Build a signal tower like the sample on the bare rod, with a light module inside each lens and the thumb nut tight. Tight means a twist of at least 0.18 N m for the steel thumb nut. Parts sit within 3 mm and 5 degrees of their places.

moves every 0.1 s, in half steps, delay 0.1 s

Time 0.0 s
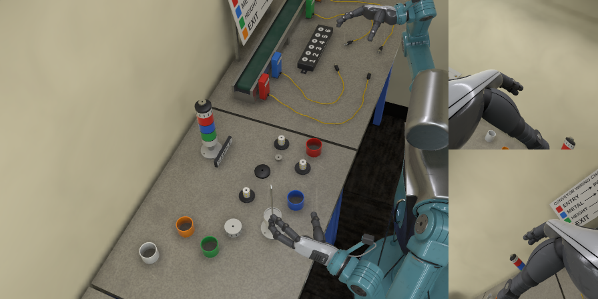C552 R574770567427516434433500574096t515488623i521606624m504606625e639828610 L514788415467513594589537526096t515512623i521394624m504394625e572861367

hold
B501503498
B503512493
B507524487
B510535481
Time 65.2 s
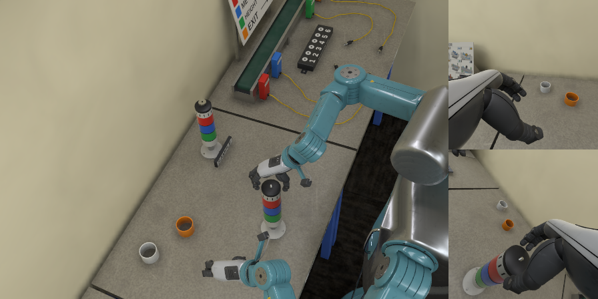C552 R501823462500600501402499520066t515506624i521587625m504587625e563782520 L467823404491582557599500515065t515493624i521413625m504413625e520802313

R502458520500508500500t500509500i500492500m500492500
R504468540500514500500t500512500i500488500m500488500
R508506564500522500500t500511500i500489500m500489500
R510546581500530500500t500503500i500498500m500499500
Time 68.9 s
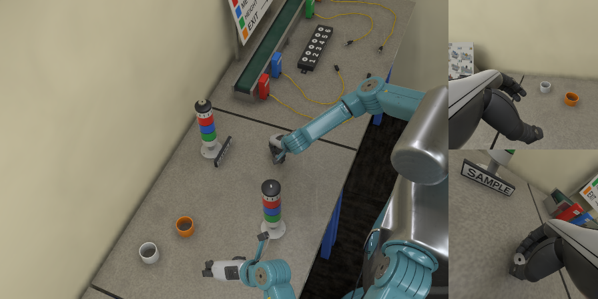C552 R510883534500600500457500590021t515527625i521565626m504563626e587807530 L467823404491582557599500515065t515493624i521413625m504413625e520802313

Rt501518494i499491497m500496497
Rt501519494i499489497m501494498
Ri499488497m501493498
R500488500
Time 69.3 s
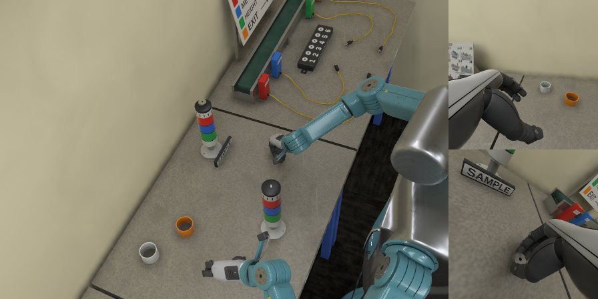C552 R510883534500600500457500590019t515530624i521565625m504564626e587807530 L467823404491582557599500515065t515493624i521413625m504413625e520802313

R500470500t502517495m500492497
R497448494500494500500
R498428486500486500500
R497424476500476500500e513460526
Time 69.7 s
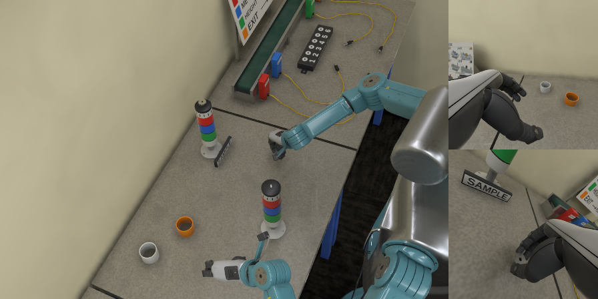C552 R510876533500600500454500589019t515530624i521564625m504563626e588804532 L467823404491582557599500515065t515493624i521413625m504413625e520802313

R497436467501468499500e511462523
R496446463501464499500
R494450462499462499500
R494450462499462499500
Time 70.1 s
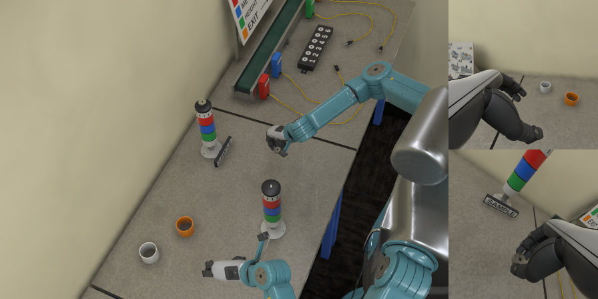C552 R509862526500600501434499575019t515530624i521564625m504563626e590797537 L467824404491582557599500515065t515493624i521413625m504413625e520802313

R496452460500462500500
R494452462500462500500
R494450462497462500500
R496450463499462499500
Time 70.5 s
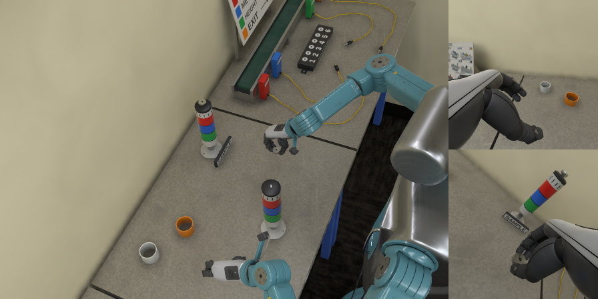C552 R508852517500600501416500554019t515530624i521564625m504563626e592792540 L467823404491582557599500515065t515493624i521413625m504413625e520802313

R494450462500462500500e503468509
R496452460500462500500
R496452460499462499500
R494452462499462499500
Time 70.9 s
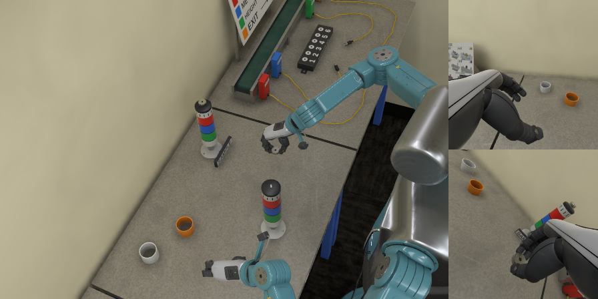C552 R507841509500600501404500528019t515530624i521564625m504563626e593786541 L467823404491582557599500515065t515493624i521413625m504413625e520802313

R493450463500464500500
R494450462500464500500
R496450460499462499500
R496450460499462499500
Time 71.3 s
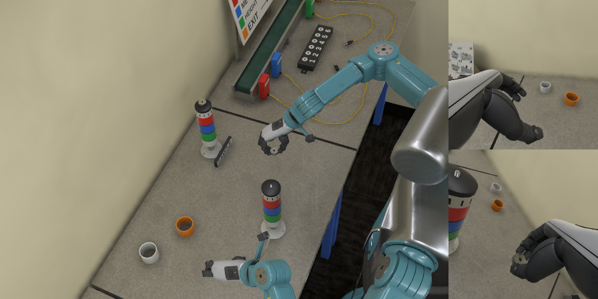C552 R506830501500600501400500501019t515530624i521564625m504563626e591781541 L467823404491582557599500515065t515493624i521413625m504413625e520802313

R494450462497462500500
R494450462499462501500
R496450463500462500500
R496452460500462500500e475474488
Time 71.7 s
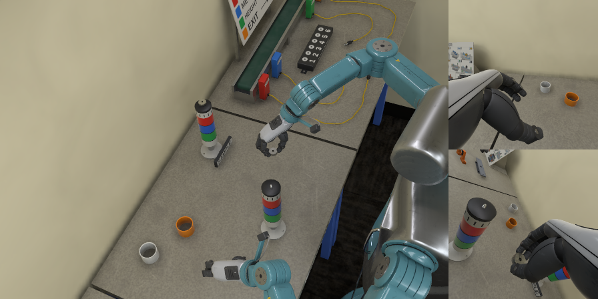C552 R505820493500600500404500473019t515530624i521564625m504563626e589777541 L467823404491582557599500515065t515493624i521413625m504413625e520802313

R493452457499462499500
R492460442499466499500
R488472418500474500500
R488488402500484500500
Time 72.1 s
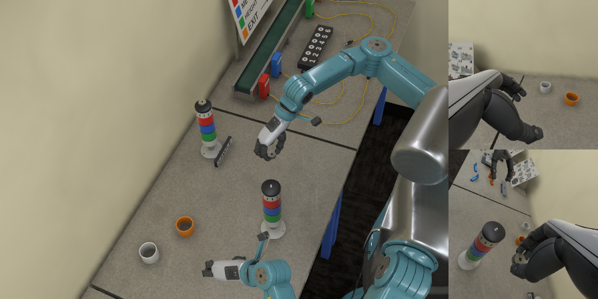C552 R503811482501600500414500449019t515530624i521564625m504563626e582772537 L467823404491582557599500516065t515493624i521413625m504413625e520802313

R488506402500492500500
R491520426e461500468
R496528457
R498524483
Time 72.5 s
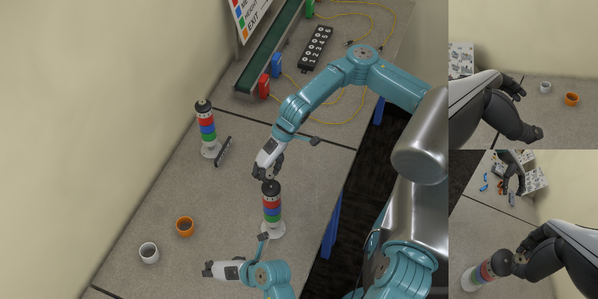C552 R501812464501600500417501444019t515530624i521564625m504563626e571771529 L467823404491582557599500516065t515493624i521413625m504413625e520802313

R500514494
hold
R500500500
hold
R500500500500494500500t502516495m501493497
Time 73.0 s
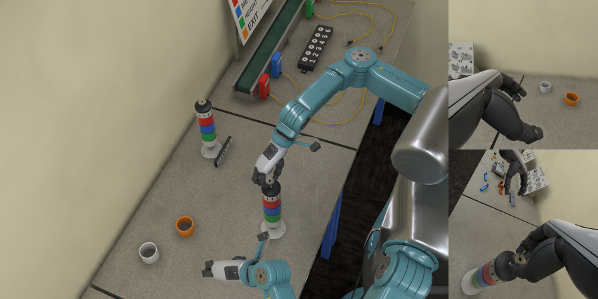C552 R501815462501600500417500444019t515530624i521564625m504563626e570773528 L467823404491582557599500515065t515493624i521413625m504413625e521802313

R501502499500460500500t502515496i500489496m501494497
R501502499500422500500t502514496i500490496
R501502501500402500500t501513497i499491497
R500502500499396501500m500495498
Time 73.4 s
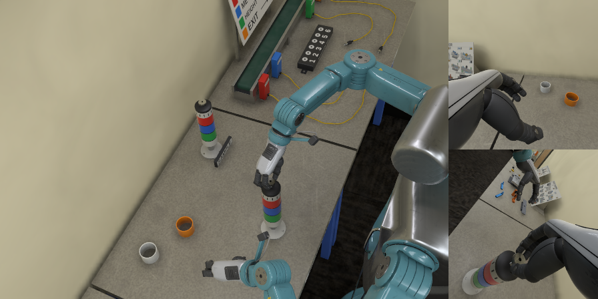C552 R501815462501600500436501423019t515529624i522563625m504563625e569775527 L467823404491582557599500515065t515493624i521413625m504413625e521802313

R501502499499396501500i499492498
R501504499500394500500
R500504500501394501500
R500502500501394501500
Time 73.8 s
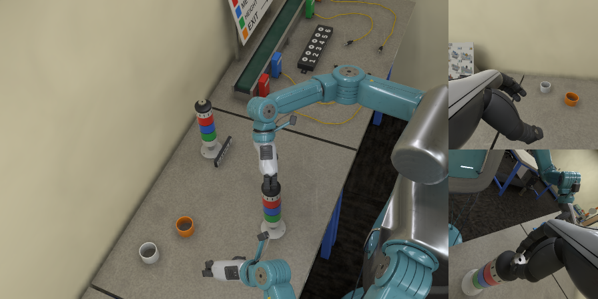C552 R501816462500600499506499400019t515529625i521564625m504562625e559779515 L467823404491582557599500516065t515493624i521413625m504413625e521802313

R500504500503396500500e446458384
R500504500503400500500e456450374
R499502501504434502500
R500504503504474502500
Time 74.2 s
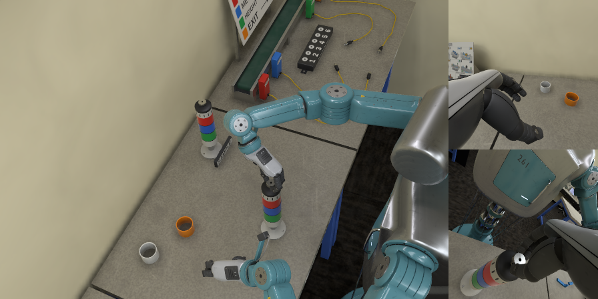C552 R501817462500600498573499432019t515529625i521564625m504562625e548772492 L467824404491582557599500516065t515493624i521413625m504413625e520802313

R501508504503494500500
R500510503503504500500
R499508501503542500500 L499500499
R499508501503586500500e536514617
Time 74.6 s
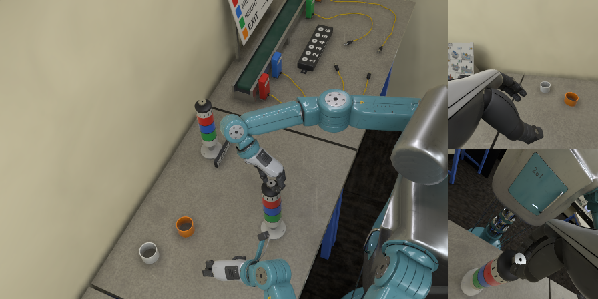C552 R501818462500600499580500440019t515529625i521563625m504563625e547772487 L467823404491582557599500515065t515493624i521413625m504413625e520802313

R500506503500610500500
R500506503500616500500
R499502499499618501500t502513496m501497499
R499502499499616501500
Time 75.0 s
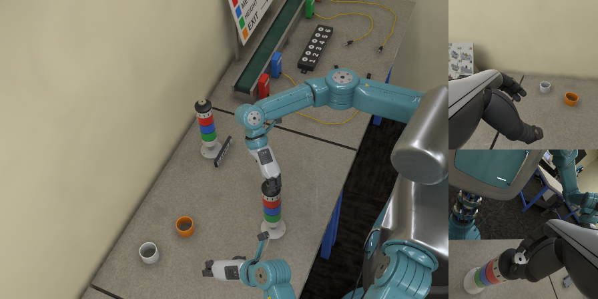C552 R501819462500600501522501403019t515529625i521564625m504562625e557774512 L467823404492582557599500515065t515493624i521413625m504413625e520802313

R499502499496608501500e560476570
R499502499496598501500
R499500499499590501500
R499502499499586501500
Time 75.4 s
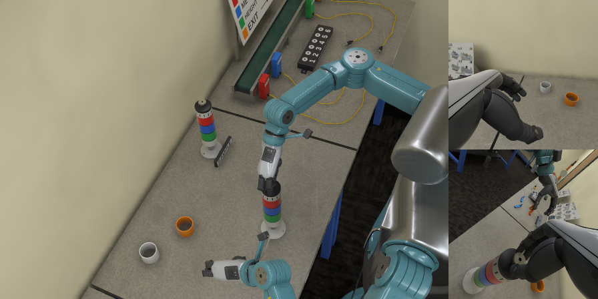C552 R501819462500600501446501416019t515528624i521563625m504562625e569770527 L467823404491582557599500515065t515493624i521413625m504413625e521802313

R497502500497586500500
R499500501497588500500
R497502500500592500500
R497502500500598500500
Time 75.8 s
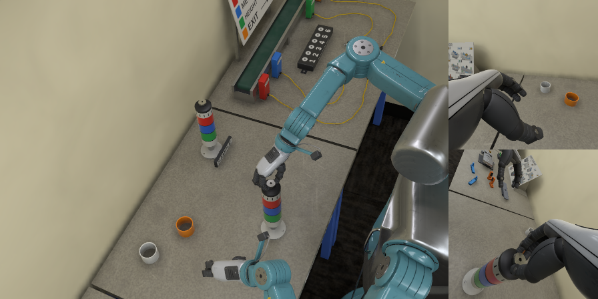C552 R501819462500600500407500463019t515528624i521563625m504562625e570762527 L467823404491582557599500515065t515493624i521413625m504413625e521802313

R497500500500608500500t504514497i499493498m500497499
R497500500500614500500
R497502500500616500500e442494418
R499502501500616500500
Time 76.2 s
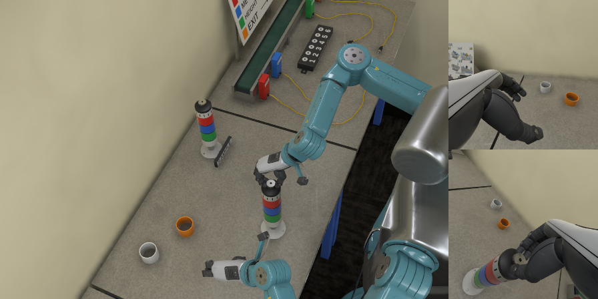C552 R501819462500600500407500538019t515528625i521563625m504562625e561760516 L467823404491582557599500516065t515493624i521413625m504413625e521802313

R499500501501614499500e453504409
R499502501501614499500
R499502501501616499500e467518413
R500502500500600500500
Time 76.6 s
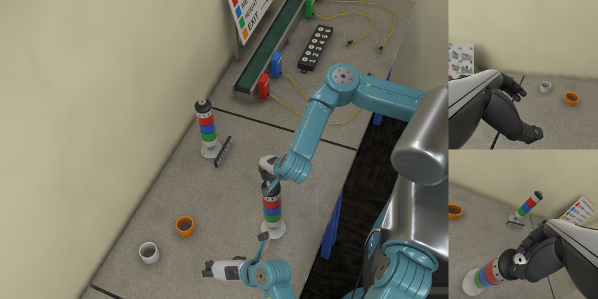C552 R501819463500600500466500594019t515528625i521563625m504562625e551761498 L467823404491582557599500516065t515493624i521413625m504413625e520802313

R500500500500556500500
hold
hold
hold
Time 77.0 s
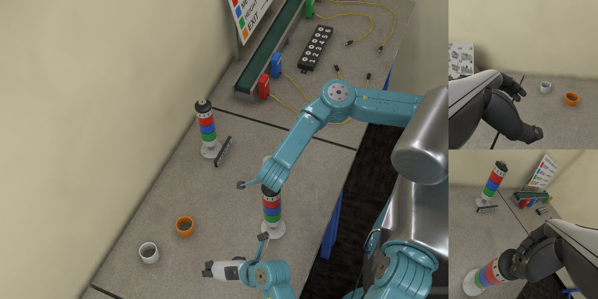C552 R501819463499600500511500599019t515528625i521563625m504562625e548764489 L467823404491582557599500516065t515493624i521413625m504413625e521802313

Rt503512497i500494498m500497499
Rt501505499i500498500m500499500
Rt500499500i500501500m500501500
Rt500499500
Rt500498500i500502500m500502500
R500502500t501498500i500502500m500503500
Rt501496500i500505500m500505500
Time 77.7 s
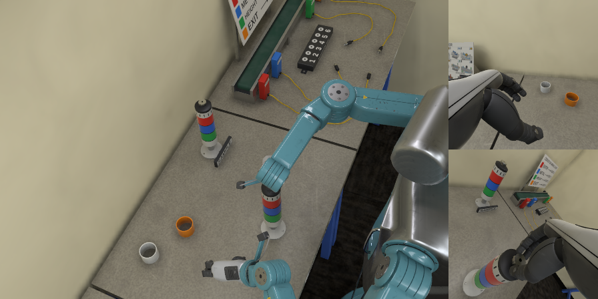C552 R501819463499600500511500599023t515526625i521565625m504564625e548764489 L467823404491582557599500515065t515493624i521413625m504413625e521802313

Ri500504500m500505500
Rt500499499
hold
R500500500500498500500
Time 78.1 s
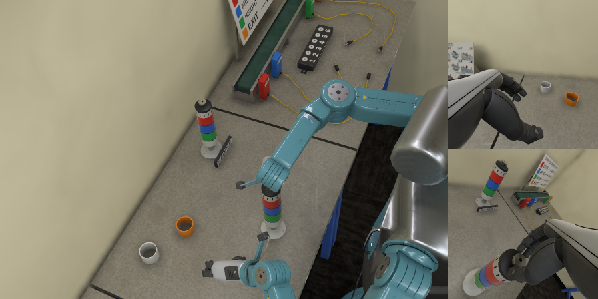C552 R501819463500600500511500599031t515523625i521569625m504569625e548764489 L467823404491582557599500515065t515493624i521413625m504413625e521802313

R500500500500462500500e508480523
R500498503500418500500
R500498503500394500500e532458575
R499500501500388500500
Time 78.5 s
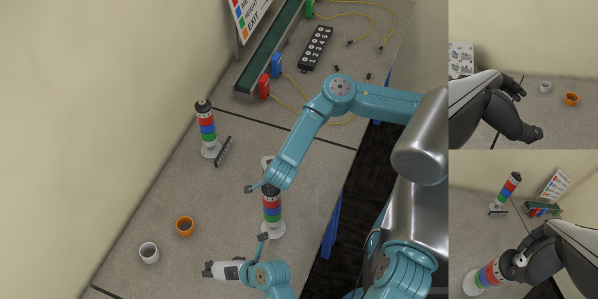C552 R501819463500600500482500598031t515524624i521569625m504569625e550761494 L467823404492582557599499515065t515493624i521413625m504413625e520802313

R499500499501386499500
R499500499500386497500e550494588
R500500500499386499500
R501500499497388500500e558510582
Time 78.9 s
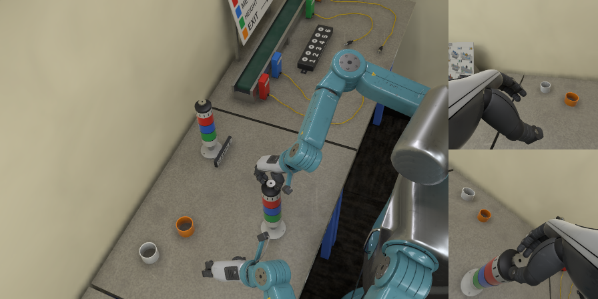C552 R501819463501600501415500553031t515523624i521569625m504569625e558756511 L467823404491582557599500515065t515493624i521413625m504413625e521802313

R501498499497394500500
R499498499497402500500
R497500500497410500500e527516532 Le500500500
R497500500499416501500
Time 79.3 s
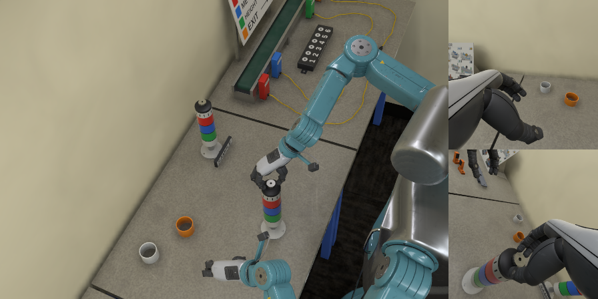C552 R501819462501600501403501477031t515523624i521569625m504569625e569759525 L467823404491582557599500515065t515493624i521413625m504413625e520802313

R497500500499418501500
R499500501499418499500e489538497
R499500501499418499500
R500500497500414500500
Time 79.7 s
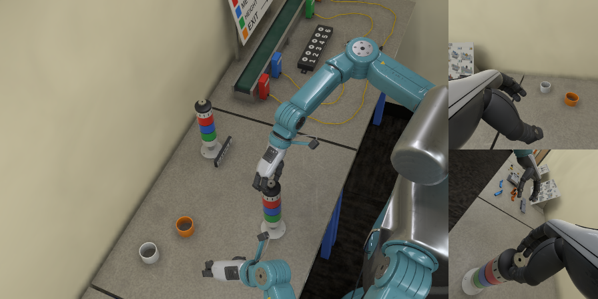C552 R501819462500600500433500425031t515523624i521569625m504569625e570764527 L467823404491582557599500516065t515493624i521413625m504413625e520802313

R501502499500404500500
R501500499500394500500e441526432
R501500499500388500500
R501500499501386501500t500501500i500499500m500499500
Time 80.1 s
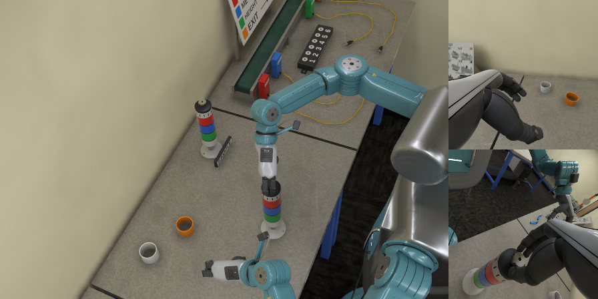C552 R501819462500600500496500400031t515523624i521569625m504569625e561773519 L467823404491582557599500516065t515493624i521413625m504413625e520802313

R503502500503384500500t500506500i500495500m500495500
R501502501503388500500t500509500
R500498500503422500500t500504500i500495500m500495500
R501498499t499497500i500495500m500495500
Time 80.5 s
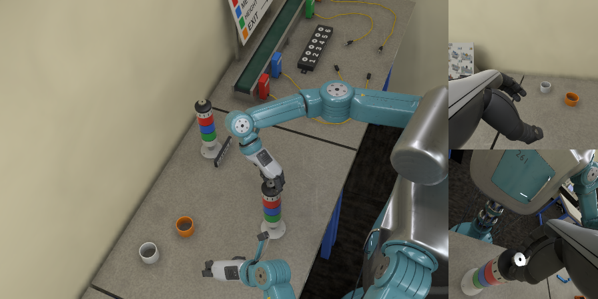C552 R501819462500600498571499430024t516527624i521566625m504566625e548773493 L467823404491582557599500516065t515493624i521413625m504413625e520802313

Rt499504499i500498499m500499500
R501500501504502502500t500511497i500496498m500499499
R499500501503536500500t500511498i500498499m500501499e513496549
R497500500503582500500t500508499i500499500
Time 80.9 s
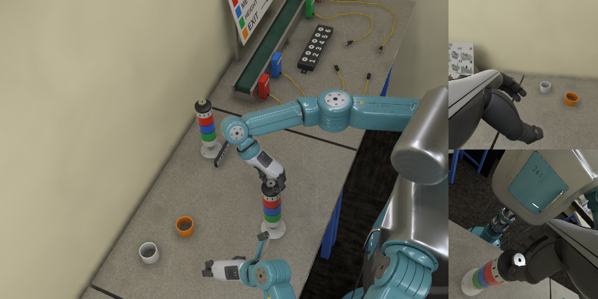C552 R502819462500600499580500440021t516526624i521563625m504563625e547772488 L467823404491582557599500515065t515493624i521413625m504413625e520802313

R500500500500608500500t500506499e548506630
R499500499499614501500t501504499i499497499
R499500499499614501500t502506499i499496499
R497500500499614501500t502507498i499495499e565482590
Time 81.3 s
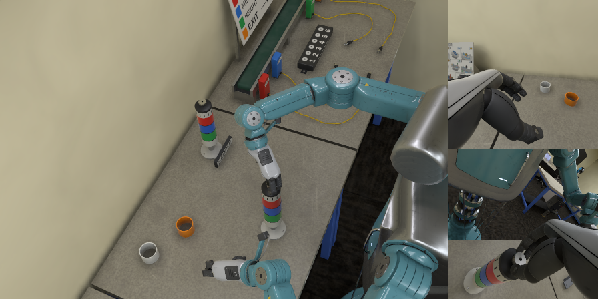C552 R501819462500600501523501403021t515528624i522564625m504564624e556773511 L467823404492582557599500515065t515493624i521413625m504413625e520802313

R497498500497606500500t501509498m500499500
R497500500497596500500t501510497i499493498e544440541
R496500498499588501500t501511497i499492497m500498499
R497498500499582501500
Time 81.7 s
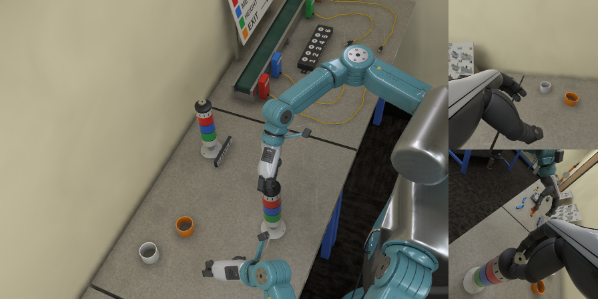C552 R501819462501600501449501414020t516528624i521564625m504563624e568766526 L467823404491582557599500515065t515493624i521413625m504413625e520802313

R497498500497578503500t501513497i500491498m500497500
R497500500497580500500e497480491
R497500500500588500500e483522491
R496500501500598500500
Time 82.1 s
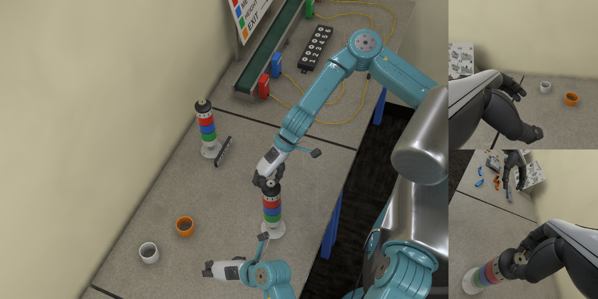C552 R501819462500600500410501457019t515528624i522563625m504562625e571755526 L467823404491582557599500515065t515493624i521413625m504413625e520802313

R497500503499606501500
R497500503501612501500
R497500503501616501500t503514497e442494418
R498500504500616500500e446490411
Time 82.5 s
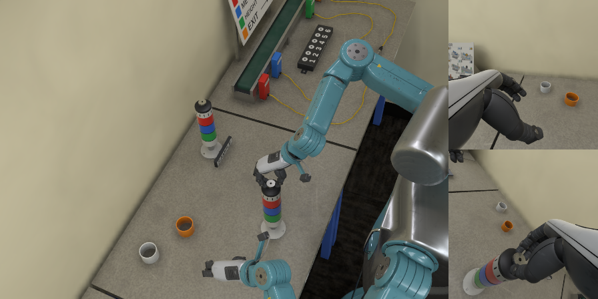C552 R501819462500600499404500530019t515528624i522563625m504562625e562757517 L467823404491582557599500516065t515493624i521413625m504413625e520802313

R498500504501616499500e452496408
R500500503501616499500
R500500503501616499500
R501500501501610499500t503512497i499495498m500499499
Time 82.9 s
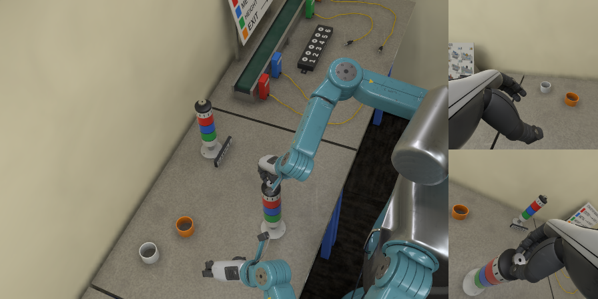C552 R501819463499600499458501591019t515527625i522562625m504561625e552757499 L467823403491582557599500516065t515493624i521413625m504413625e521802313

R501500501501574499500t501504499i500498499
R501500501501530499500t500499500i500501500m500501500
Rt501498500i500501500
Rt501498500i500502500m500502500
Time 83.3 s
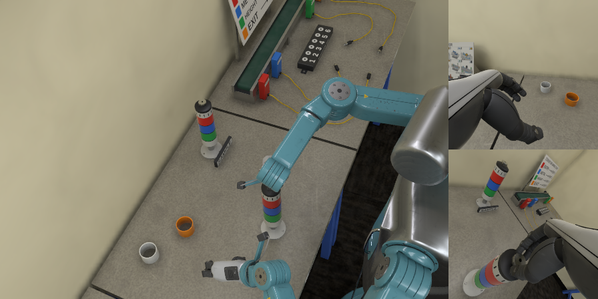C552 R501819463499600500510500599021t514526625i522563625m504562625e548762489 L467823404491582557599500516065t515493624i521413625m504413625e520802313

Rt501498500i500503500m500503500
Rt501496500i500505500m500506500
Rt501498499i500505500m500506500
Rt500500499
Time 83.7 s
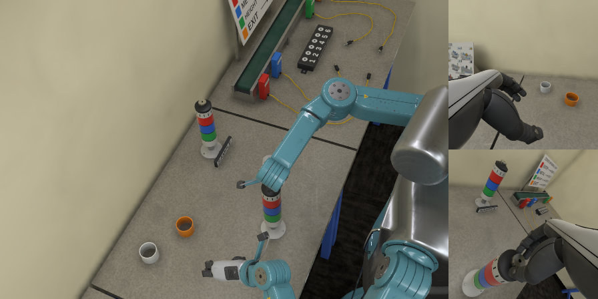C552 R501819463500600500511500599027t515523625i522566625m504565625e548762489 L467823404491582557599500515065t515493624i521413625m504413625e520802313

hold
hold
Rt500501500
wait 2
R500500500500454500500
R500500500499408499500
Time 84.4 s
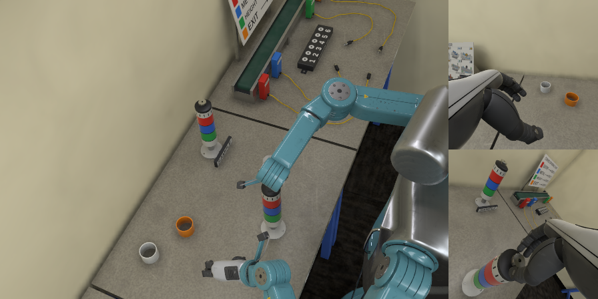C552 R501819463500600500511500599031t515523624i522570625m504570625e548762489 L467823404491582557599500515065t515493624i521413625m504413625e521802313

R500498500500388500500e529492583 Le500502500
R497498500500388500500
R497500500500388500500
R499498499500386500500e551496589
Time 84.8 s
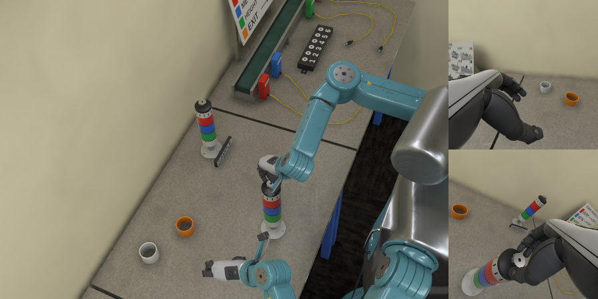C552 R501819463500600500440500580031t515524624i522570625m504570625e554760504 L467823404491582557599500515065t515493624i521413625m504413625e521802313

R501500499499386499500
R500500500499388499500e556506577
R500500500497394500500
R499500499497402500500
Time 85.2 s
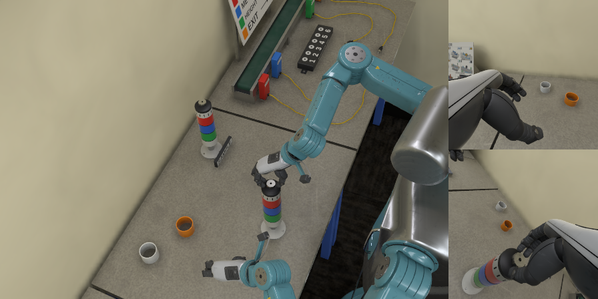C552 R501819462501600501400500510031t515524624i522570625m504570625e565760521 L467823404491582557599500515065t515493624i521413625m504413625e520802313

R497500500499408499500
R497500500497412500500
R499500499497416500500
R499500501500414500500e490526493
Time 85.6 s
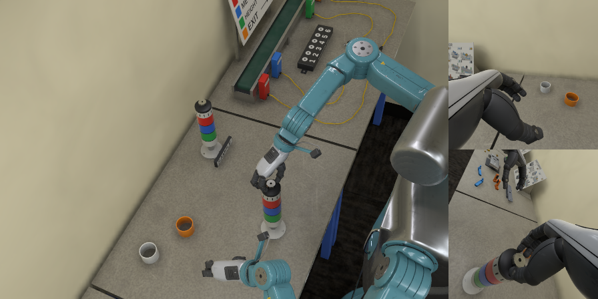C552 R501819462501600500417501444031t515524624i522570625m504570625e570765528 L467823404491582557599500515065t515493624i521413625m504413625e520802313

R500500500500412500500
R501500499500408500500
R501504499500398500500
R500500500500390500500
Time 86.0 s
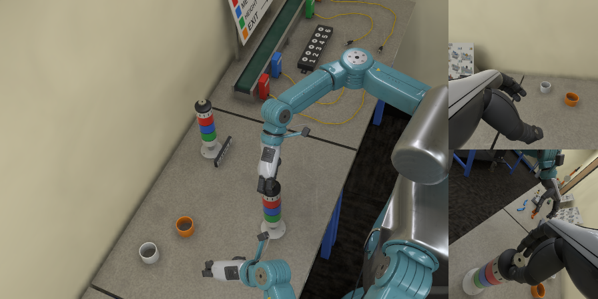C552 R501819462500600500467500406031t515524624i522570625m504570625e566772524 L467823404491582557599500516065t515493624i521413625m504413625e521802313

R501500499500386500500e435502402
R503500500501384501500t500504500i499496500m500497500
R501500501503384500500t500509500m500496500
R503498500503402500500t500504500i500496500
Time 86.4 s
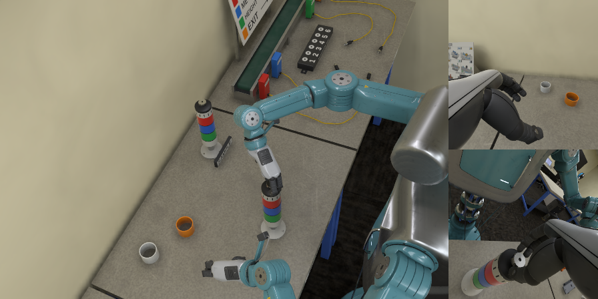C552 R501819462500600499547499412030t515524624i521569625m504569625e553774505 L467823404491582557599500516065t515493624i521413625m504413625e520802313

R501498499503446500500t500498500i500496500m500496500
R501498499i500496500m500496500
Ri500496500
R499500501504516502500t500504500i500499500m500501501e504490521
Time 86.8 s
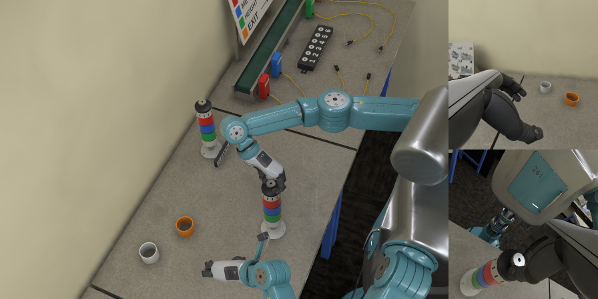C552 R502819462500600498580499441025t515524625i521564625m504564625e547773488 L467823404491582557599500515065t515493624i521413625m504413625e520802313

R496500501503560500500t500509499i500497499m501501500
R499500501501598499500t501513497i500494498m501499499e540502622
R500500503500612500500t501513496i499492497m500497498
R500500500499616501500t503513497i499490497m500496499
